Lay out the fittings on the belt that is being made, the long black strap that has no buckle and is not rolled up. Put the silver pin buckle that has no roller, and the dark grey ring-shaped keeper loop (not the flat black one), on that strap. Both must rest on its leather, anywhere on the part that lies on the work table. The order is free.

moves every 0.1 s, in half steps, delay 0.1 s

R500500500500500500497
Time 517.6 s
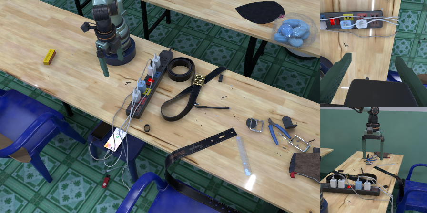C553 R451719456500600500451500413080

R503506497500504500500
R509518490497512499493
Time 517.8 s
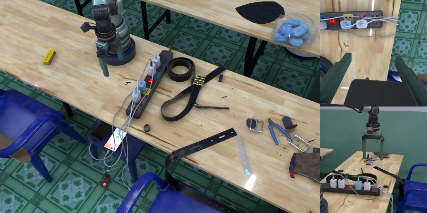C553 R451720456500600500450500414077

R517530483496518500500
R522536479496524500494
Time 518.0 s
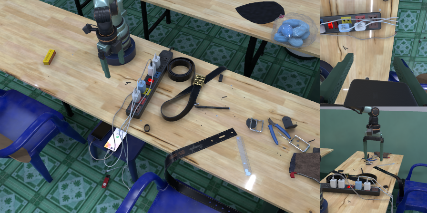C553 R454724454500600498442499419067

R525542475495528498500
R526548473492532497495
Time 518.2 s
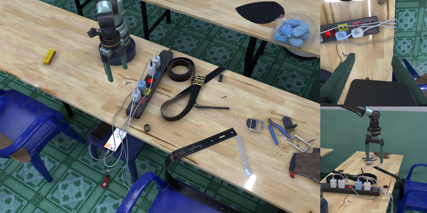C553 R456728451501600497435498424067

R528550472492534497500
R530550471494534496495
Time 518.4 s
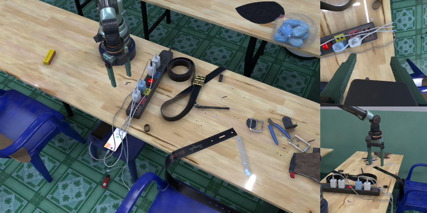C553 R459733448501600494426497433062

R530550471494532496500
R530550471493532494495
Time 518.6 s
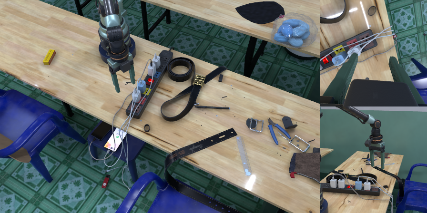C553 R462739445502600492418497443057

R530550471493534494500
R530548471493534494500
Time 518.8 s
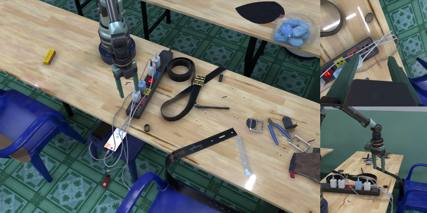C553 R465745442503599489411498454052

R530548471493532494500
R530550471494532491500
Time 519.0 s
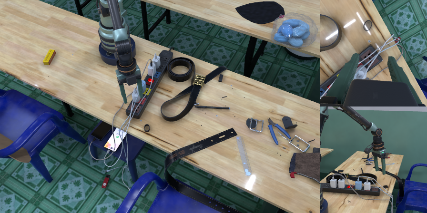C553 R468750439504599487406499466052

R530548471494532491500
R528544474495530493500
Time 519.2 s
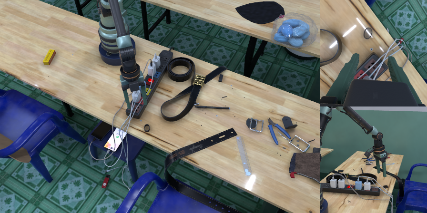C553 R472757435505599484402502481052

R524540478495526493500
R521536481495524493500
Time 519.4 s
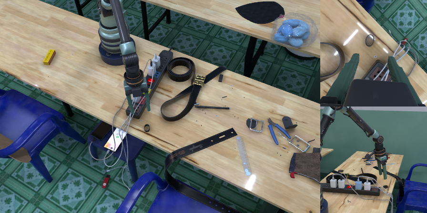C553 R475761433506598482401504490052

R519528482496520495500
R516524485498516494500
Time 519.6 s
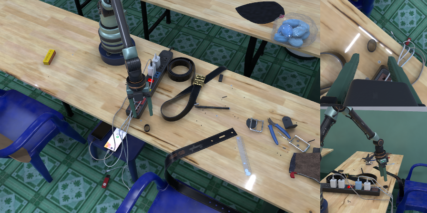C553 R476764431507598481400506496052

R510516492499510496500
R505506496
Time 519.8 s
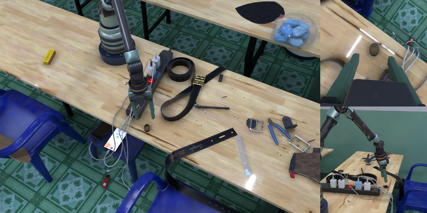C553 R477766430507598480400507500052

hold
R500500500500500500500
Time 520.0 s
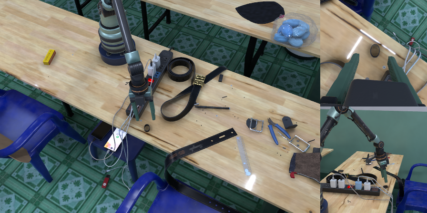C553 R477766430507598480400507500052

hold
R499514496
R499536492498498501500
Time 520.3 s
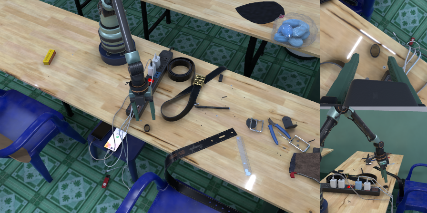C553 R477767429507598480400507501052

R500550489
R501552491
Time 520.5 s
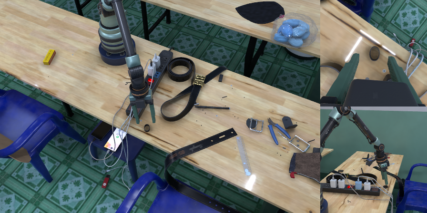C553 R477773428507598479400507500052

R500544494
R499534496
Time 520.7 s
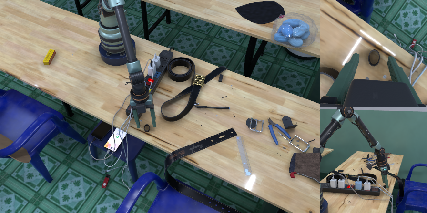C553 R477779428507598479400507500052

R499520498
R500508500500500500460
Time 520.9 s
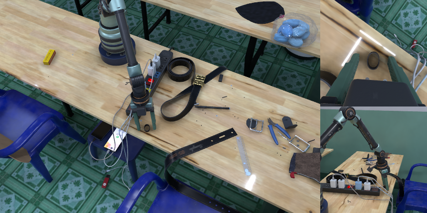C553 R477779427507598479400507500051

R502508499500500500460
R502508499498500501460
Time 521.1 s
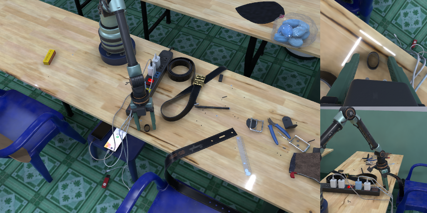C553 R477780427507598480400507500022

R507506502497498499478
hold
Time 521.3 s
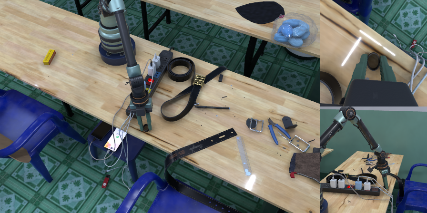C553 R477780427507597479400507499021

R507506502500500500500
hold
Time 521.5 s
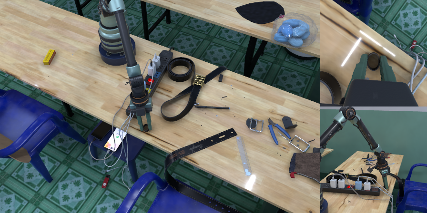C553 R477780427507598479400507499021

hold
R507488502
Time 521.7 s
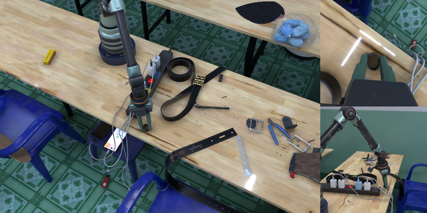C553 R477780427507598479400507499021

R509466501
R512446497
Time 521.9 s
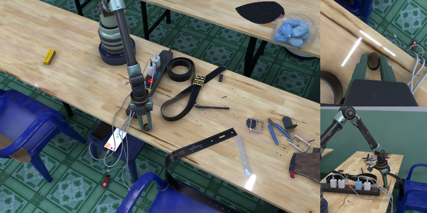C553 R478775427507597479400507499021

R524440491500498500500
R553460475500496500500
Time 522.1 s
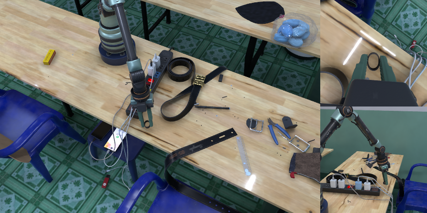C553 R481768425508597479400508498021

R581484464501494497500
R594496459501494497500
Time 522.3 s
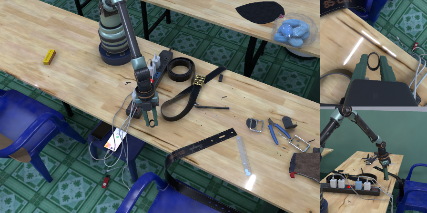C553 R488768422509598480400508497021

R599498457499494498500
R600500459499494498500
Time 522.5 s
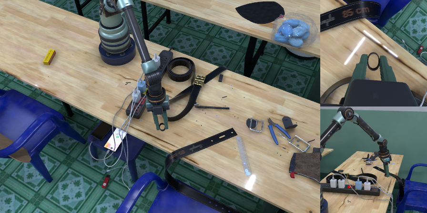C553 R502768417510598481401509494021

R598502460499494498500
R591502462499494498500
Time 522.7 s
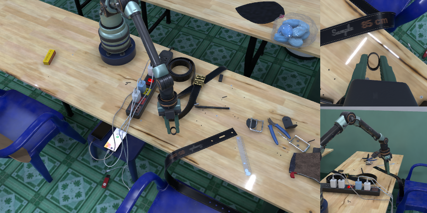C553 R512768412511598481401509492021

R584500463499494498500
R571508468499494498500
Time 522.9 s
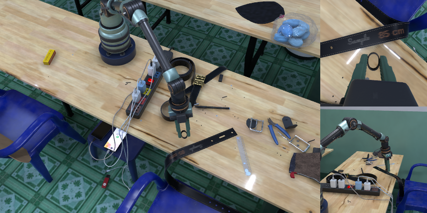C553 R519768409511598482401509490021

R559520475
R540530482
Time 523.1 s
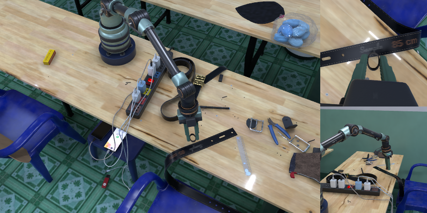C553 R526771406512598482401510488021

R520540490497498499500
R509538494
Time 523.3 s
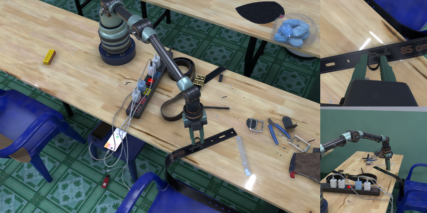C553 R528774406512598482401510488021

R504530499
R500520500
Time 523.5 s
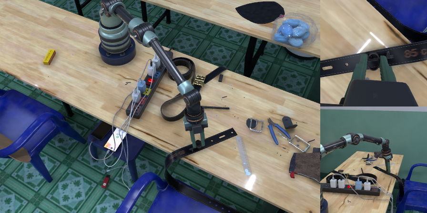C553 R528778405512597481401510487021

hold
hold
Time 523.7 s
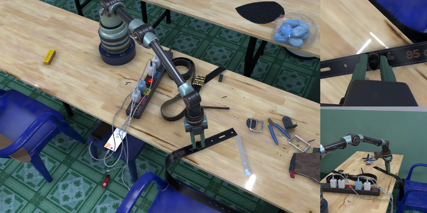C553 R528779405513597481401510487021

hold
R498500505
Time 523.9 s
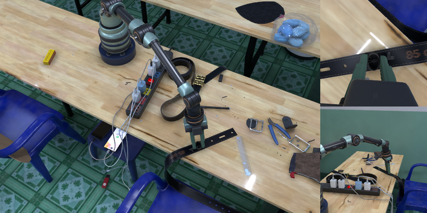C553 R528779405513597481401510487021

R495500510
R497500508
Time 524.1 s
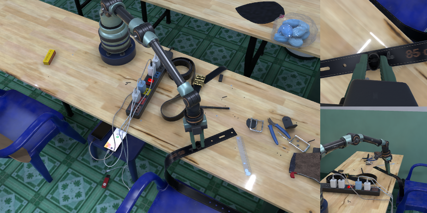C553 R528779406513597481401510487021

R498500505
hold
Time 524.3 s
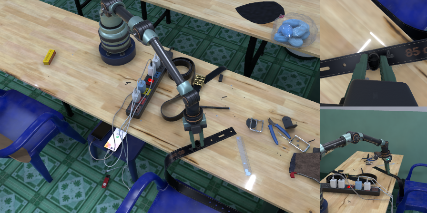C553 R527779407513597481401510487021

hold
R500500500500500500513
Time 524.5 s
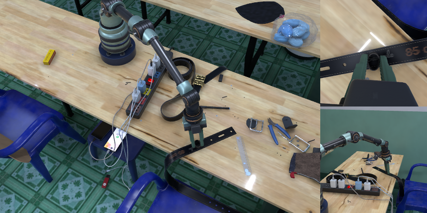C553 R527779407513597481401510487021

hold
hold
hold
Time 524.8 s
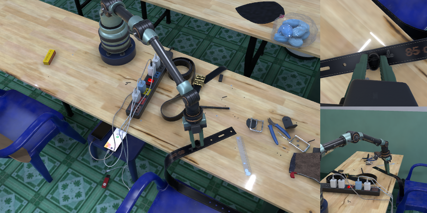C553 R527779407513597481401510487034

R500496500
R500478500
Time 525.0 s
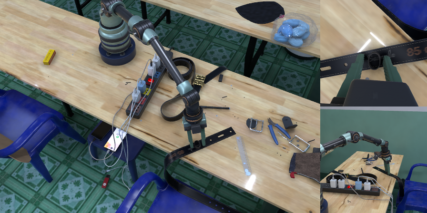C553 R527778407513597481401510487034

R504456500500498500507
R521448509496490500500
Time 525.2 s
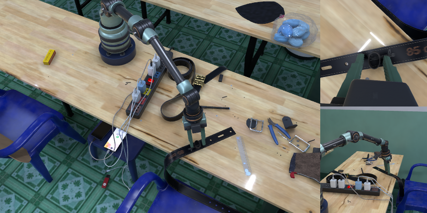C553 R528774407513597481401510487041

R540452519492482497510
R556470528488476496500
